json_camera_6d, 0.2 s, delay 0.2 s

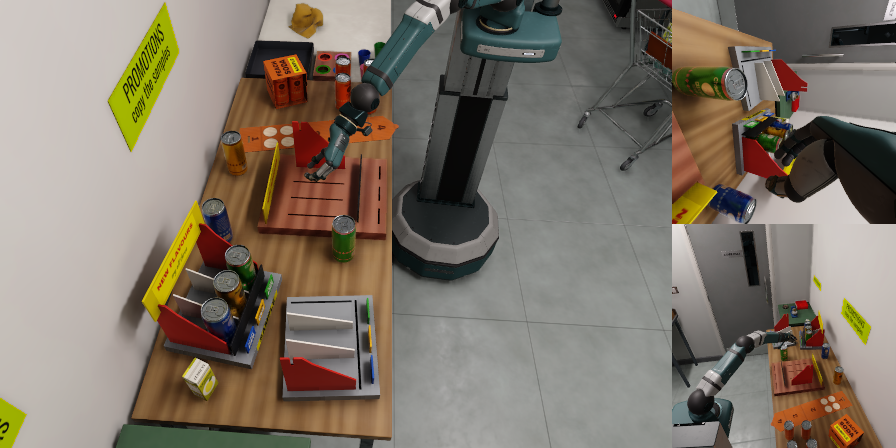R -67 -145 1319, -74 42 53, 0 78 -62, 25, tips 15 27 124, 24 67 125, 6 67 125. Base. Camera 2110, -1 -62 -78
{"arm": {"position": [-0.067, -0.145, 1.319], "rotation": [0.678, 0.458, 0.575, -0.003, 0.784, -0.621], "gripper": 0.025, "thumb": [0.015, 0.027, 0.124], "index": [0.024, 0.067, 0.125], "middle": [0.006, 0.067, 0.125]}, "base": [0.000, 0.000, 0.000]}

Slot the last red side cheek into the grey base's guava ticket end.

{"arm": {"position": [-0.066, -0.145, 1.319], "rotation": [0.678, 0.458, 0.575, -0.003, 0.784, -0.620], "gripper": 0.025, "thumb": [0.015, 0.027, 0.124], "index": [0.024, 0.067, 0.125], "middle": [0.006, 0.067, 0.125]}, "base": [-0.109, 0.001, -0.024]}
